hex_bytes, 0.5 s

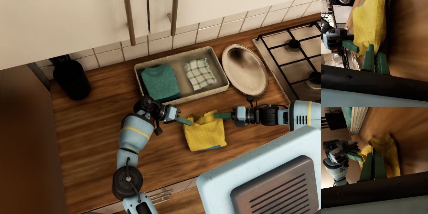R 250 990 416, -90 42 16, 43 90 6, 4. L 123 990 384, 87 46 -16, -43 88 22, 4. Base. Camera 1944, 0 91 42, 100 -1 0

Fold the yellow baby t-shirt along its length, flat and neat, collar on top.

80985383A7DE81A8D1FCC7FB85D81781484C75FFA8800800800
